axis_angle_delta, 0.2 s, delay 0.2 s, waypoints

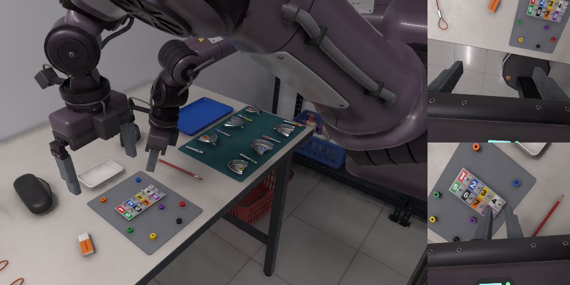R 573 142 92, 24 18 -95, 59 -81 0, 19. L 464 345 261, 0 0 -100, 0 -100 0, 110. Camera 56 604 609, 48 -68 -56, -82 -57 0

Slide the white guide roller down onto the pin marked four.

right position: -2.6 -1.8 3.4; rotation: 0.60 -0.79 -0.05 0.5
left position: 0.0 0.0 0.0; rotation: 0.74 -0.67 0.12 0.1
